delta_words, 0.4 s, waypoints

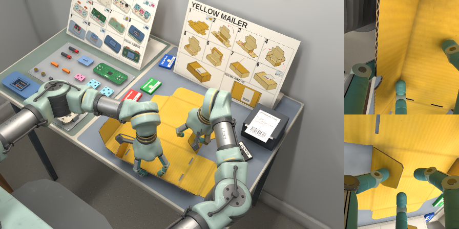R 61 959 700, -26 93 26, -67 -37 65, 44, tips 0 -30 147, 26 15 147, -26 15 147. L -74 991 580, 1 99 -13, -22 12 97, 68, tips 0 73 146, 15 -9 147, -30 -19 147. Base. Camera 1015, 0 78 63, 100 0 0

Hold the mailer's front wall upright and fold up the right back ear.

R right 26 up 2 near 16 tipnear 3 ccw 19 tipright 5 open 1t500499500i500500500m500500500 L right 3 down 8 away 7 tipnear 5 ccw 7 tipright 2 close 22t500499501i492504496m507505500 B500500500
